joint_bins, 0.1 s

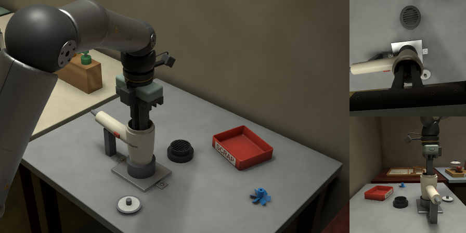R joints 18 26 37 97 -17 62 -155, 543 86 147, 0 0 -100, -2 -100 0, 14. Torso joints 429. Camera -128 -620 804, 63 56 -55, 67 -74 2

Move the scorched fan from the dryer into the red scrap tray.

129 126 129 125 130 133 127 20 128
